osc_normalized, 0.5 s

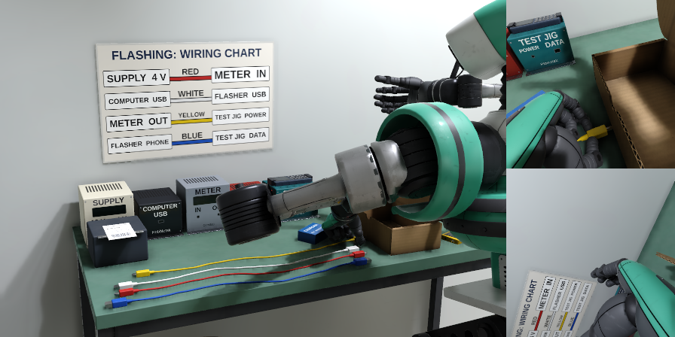R 503 5 377, 61 79 11, 75 -53 -39, 96, tips 15 -12 123, 21 106 124, 4 106 125, -13 107 122, -28 104 102. L 469 74 -2, 2 -46 -89, -100 -5 0, 0, tips 18 -35 106, 19 -57 109, 6 -43 65, -10 -41 58, -21 -40 53. Base. Camera -684 803 527, 90 -36 -25, -37 -93 0

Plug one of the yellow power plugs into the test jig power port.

[0.000, 0.000, 0.000, 0.000, 0.000, 0.000, -1.00, 0.000, 0.000, 0.000, 0.000, 0.000, 0.000, 0.000, 0.000, 0.000, 0.000, 0.000, 0.000, 0.000, 0.000, 0.000, 0.180, 0.048, 0.183, -0.002, -0.018, 0.256, 0.99, -0.012, 0.078, 0.055, -0.019, -0.065, 0.057, 0.000, -0.007, -0.015, 0.001, -0.008, -0.015, -0.003, -0.008, -0.014, 0.000, 0.000, 0.000]
